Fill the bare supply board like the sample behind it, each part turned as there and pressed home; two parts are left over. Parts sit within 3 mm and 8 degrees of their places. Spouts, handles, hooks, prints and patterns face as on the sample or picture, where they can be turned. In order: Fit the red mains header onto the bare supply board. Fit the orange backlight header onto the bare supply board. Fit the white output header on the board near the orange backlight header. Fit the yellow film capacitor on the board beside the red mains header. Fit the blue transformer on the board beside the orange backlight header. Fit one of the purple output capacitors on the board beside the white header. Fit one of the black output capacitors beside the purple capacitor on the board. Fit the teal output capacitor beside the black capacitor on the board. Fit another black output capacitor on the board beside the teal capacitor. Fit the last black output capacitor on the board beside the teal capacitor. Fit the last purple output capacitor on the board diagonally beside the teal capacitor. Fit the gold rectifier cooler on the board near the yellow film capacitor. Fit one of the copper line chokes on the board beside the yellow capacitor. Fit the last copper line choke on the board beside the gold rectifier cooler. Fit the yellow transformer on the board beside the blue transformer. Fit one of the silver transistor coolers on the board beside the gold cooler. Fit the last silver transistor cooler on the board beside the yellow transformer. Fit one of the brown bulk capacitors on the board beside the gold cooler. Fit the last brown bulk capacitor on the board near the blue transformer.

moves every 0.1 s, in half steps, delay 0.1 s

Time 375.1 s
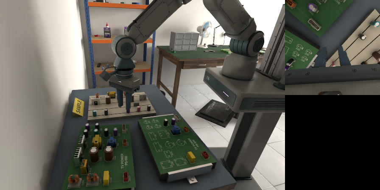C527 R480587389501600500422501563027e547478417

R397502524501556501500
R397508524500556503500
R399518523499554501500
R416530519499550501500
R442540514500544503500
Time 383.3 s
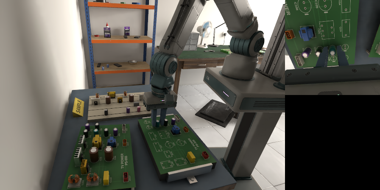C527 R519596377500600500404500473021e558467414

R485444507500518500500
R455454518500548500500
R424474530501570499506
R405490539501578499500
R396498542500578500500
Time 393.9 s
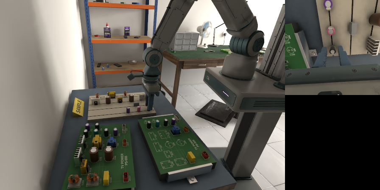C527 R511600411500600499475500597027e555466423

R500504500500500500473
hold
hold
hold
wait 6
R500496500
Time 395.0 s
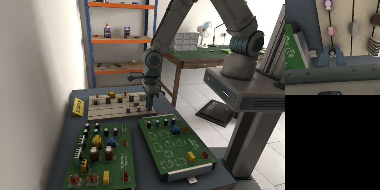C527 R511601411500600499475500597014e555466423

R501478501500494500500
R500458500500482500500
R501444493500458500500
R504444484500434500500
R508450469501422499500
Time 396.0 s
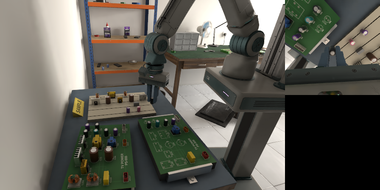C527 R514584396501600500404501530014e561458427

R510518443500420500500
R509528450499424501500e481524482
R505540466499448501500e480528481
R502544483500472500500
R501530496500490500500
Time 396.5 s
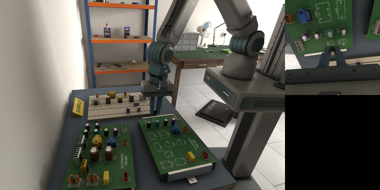C527 R516592385500600500403500476014e556464423

hold
hold
R501500501
hold
R501502499500498500500
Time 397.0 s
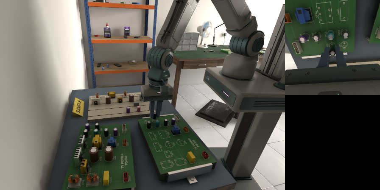C527 R516594385500600500403500475014e556465423

R501506499500494500500
R500510497
R501512499
R501510499
R500510500
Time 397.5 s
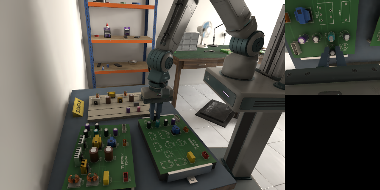C527 R517596385500600500404500472014e555467422

R499512501
R500512500
R500514500
R500518500
R500500500
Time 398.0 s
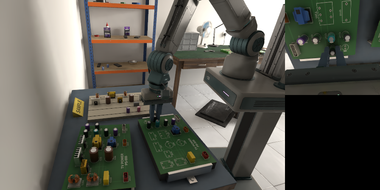C527 R516597385500600500404500473014e554467421

hold
hold
hold
hold
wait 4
R500498500500498500510
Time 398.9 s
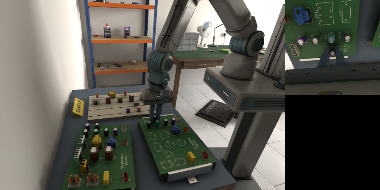C527 R516597385500600500404500473014e554467422

R500498500500498500507
hold
hold
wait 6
R501486501
R501458501
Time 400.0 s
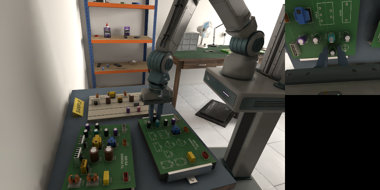C527 R516597385500600500404500472021e555466422

R493446504500516500500
R482456513500544500500
R465476525500568500506
R450488532500576500500
R440496540500578500500
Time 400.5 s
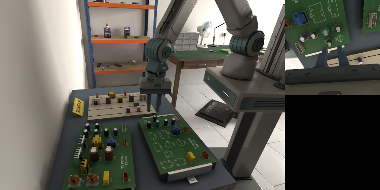C527 R511587388500600500400500506027e558462424

R436500544500580500500
R436502544500580500500
R436506544500578500500
R436512541500578500500
R442522538500578500500
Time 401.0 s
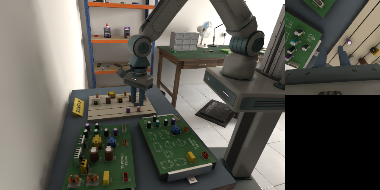C527 R495587399500600500428500570027e552468424

R454530531499572501500
R469534521499564501500
R483528512500544500500
R494514503500520500500
hold
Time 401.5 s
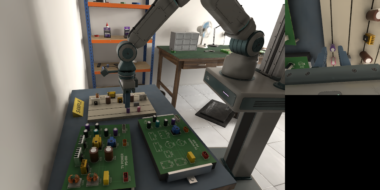C527 R486595405500600500474500597027e548475422

hold
R501500501500500500500
R504502501
R513504501
R514512500
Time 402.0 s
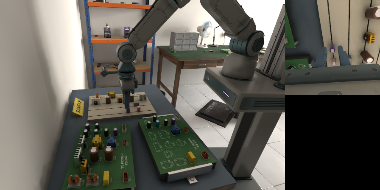C527 R486595405500600500475500597027e548475422

R508522500
R501528501
R499526501
R500516500
R500506500
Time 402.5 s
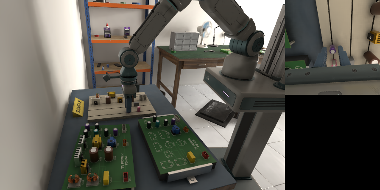C527 R488600405500600500475500597027e546478421

R500502500500500500473
hold
hold
hold
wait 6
R500488500500496500500
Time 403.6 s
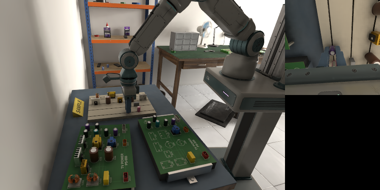C527 R488601405500600500475500597014e546478421

R501466501500488500500
R506448497500470500500
R511440488500444500500
R519444477500426500500
R530454465500418500500
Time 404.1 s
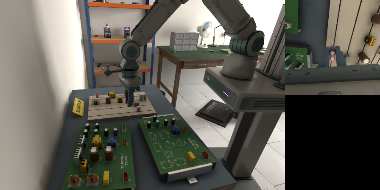C527 R490589402500600499442501582014e551470425

R540468458501418499500
R544482451501418499500
R545492446500420500500
R545502446500420500500
R545512449500420500500
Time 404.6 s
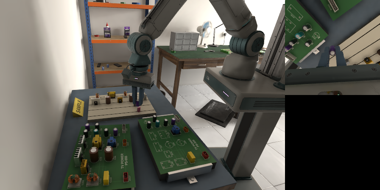C527 R501585390500600500402500522014e555465425

R541522454500420500500e500506486
R532534464500434500500
R519544480500458500500
R507540493500482500500
R501520499
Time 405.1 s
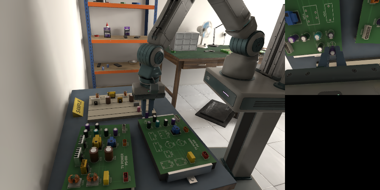C527 R508593383500600500404501473014e552469422

hold
hold
R500500500500500500500
R500504500
R500508500
R500510500
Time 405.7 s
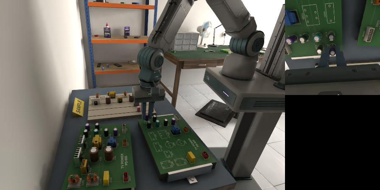C527 R508594382500600500404500473014e552470422

R500510500
R500510500
R499510501
R499510501
R500512500
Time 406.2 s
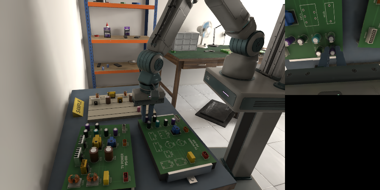C527 R508597382500600500404500473014e551471421

R500516500
R500500500
hold
hold
hold
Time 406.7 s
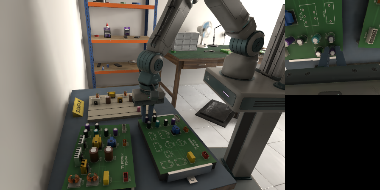C527 R508597382500600500404500473014e551471421

hold
hold
R500498500
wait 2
R500498500500500500510
R500498500500500500507
hold
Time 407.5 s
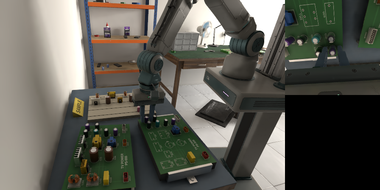C527 R508597382500600500404500473021e551471421

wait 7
R500484500
R501458501
R492444514500516500500
R477454536500546500500
R458474559500570500507
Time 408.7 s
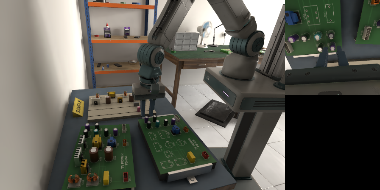C527 R507588384500600500402500481021e554466424

R447490576500578500500
R440496587499578499500
R439500591499576499500
R437500589500576500500
R439502588500576500500
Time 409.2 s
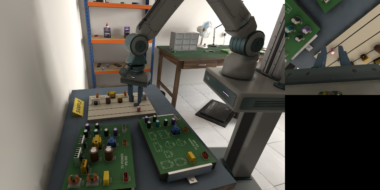C527 R492586404501600499412501548028e551467431

R440508587500576500500
R440518587500578500500
R450528574500572500500
R465538552500562500500
R481536529500542500500
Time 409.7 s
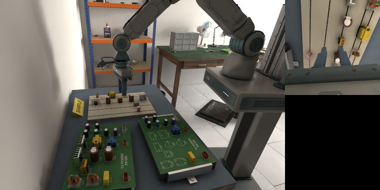C527 R478591425501600499462501592028e543476435

R492520512501520501500
hold
hold
hold
hold
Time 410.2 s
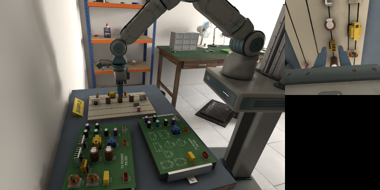C527 R476594428500600500475500597028e542478434

R499516499
R497534497500502500500
R497538497
R499526499
R501512501
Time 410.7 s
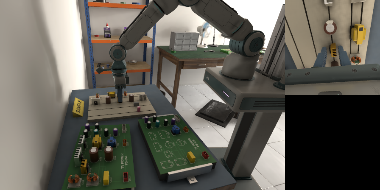C527 R475601427501600500476500597028e540482434

R501504501499500501472
R500500500
R500500500
hold
hold
hold
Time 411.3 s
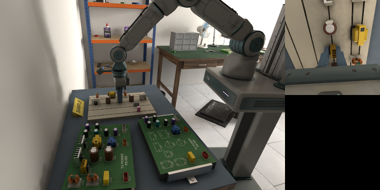C527 R475601427500600499476501597016e540482434

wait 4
R500496500500498500500
R500472500500494500500
R504448496500488500500
R516432471500476500500
R530434445501462499500
R543450422501454499500
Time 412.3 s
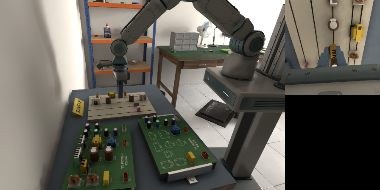C527 R477591424500600499463501593016e545474433

R549468414500452500500
R553484407500454500500
R553492407500454500500
R554498405500454500500
R553498407500454500500
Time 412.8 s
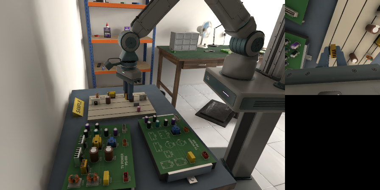C527 R491584401500600500428500570016e553467425

R553498407500454500500
R551500405500454500500e521498457
R551502405500454500500
R554500405500454500500
R553500407500454500500
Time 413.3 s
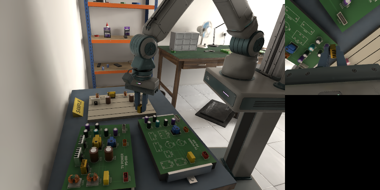C527 R505584376500600500406500534016e558467415

R553500407500452500500
R551500405500452500500
R553502407500454500500
R551512408500454500500
R546526417500456500500
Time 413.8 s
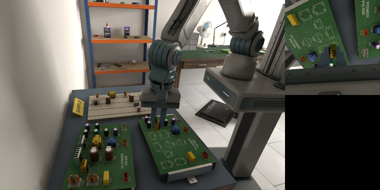C527 R519585352500600500400500493016e561470404

R531542444499470499500
R515550476497484500500
R504534496
R501512499500498500500
R500500500
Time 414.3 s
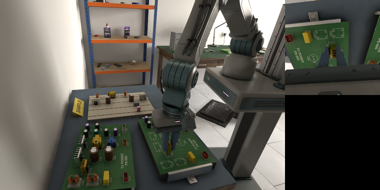C527 R525594342500600499404500473016e560477399

hold
hold
hold
R501502501
R501506501
R503510503
